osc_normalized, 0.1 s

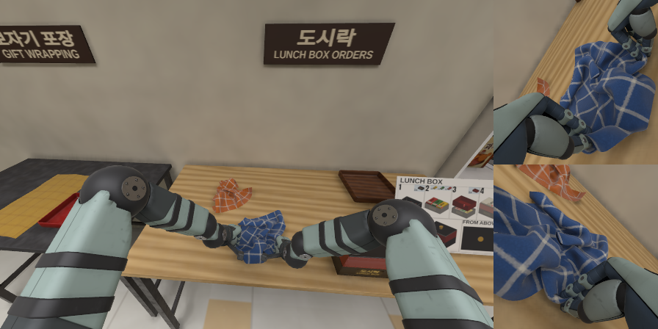R 538 -87 13, 2 15 -99, 100 -7 1, 0, tips 11 33 105, 19 41 105, 3 42 105, -11 38 102. L 533 76 66, -1 0 -100, -94 34 1, 0, tips 11 -31 105, 19 -40 105, 3 -40 106, -11 -39 102. Base. Camera 143 6 695, 83 5 -56, 7 -100 0

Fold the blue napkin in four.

[-0.001, 0.000, 0.031, 0.000, 0.000, 0.000, 1.00, 0.000, 0.000, 0.000, 0.000, 0.000, 0.000, 0.004, -0.006, -0.002, 0.000, 0.000, 0.000, 0.001, 0.000, 0.025, 0.000, 0.000, 0.000, 1.00, 0.000, 0.000, 0.000, 0.000, 0.000, 0.000, 0.000, 0.000, 0.000, 0.000, 0.000, 0.000, 0.000, 0.000, 0.000]
